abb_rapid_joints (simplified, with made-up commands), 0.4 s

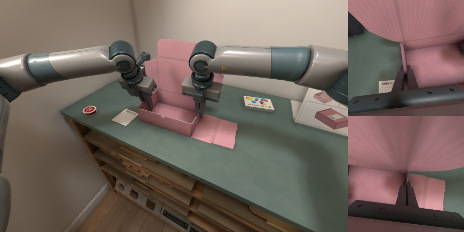R joints 102 13 -94 97 -93 89 -85, 623 12 35, 25 -5 -97, -20 -98 0, 2. L joints 98 50 -89 115 79 -81 54, 635 240 40, 39 -7 -92, -21 -98 -1, 9. Torso joints 550. Base. Head 12 40. Camera 134 19 425, 75 16 -64, 21 -98 0
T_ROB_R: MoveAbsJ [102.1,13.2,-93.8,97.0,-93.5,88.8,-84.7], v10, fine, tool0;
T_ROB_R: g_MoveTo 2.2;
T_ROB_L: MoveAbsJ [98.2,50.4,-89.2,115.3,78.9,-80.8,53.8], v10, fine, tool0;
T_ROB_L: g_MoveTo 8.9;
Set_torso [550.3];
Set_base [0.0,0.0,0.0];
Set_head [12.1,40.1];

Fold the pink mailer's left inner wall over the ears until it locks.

T_ROB_R: MoveAbsJ [101.7,13.1,-93.8,96.1,-92.8,88.7,-85.5], v20, fine, tool0;
T_ROB_R: g_MoveTo 0.0;
T_ROB_L: MoveAbsJ [96.2,50.4,-90.0,114.6,78.4,-79.0,53.0], v50, fine, tool0;
T_ROB_L: g_MoveTo 4.2;
Set_torso [548.1];
Set_base [-0.1,0.0,0.0];
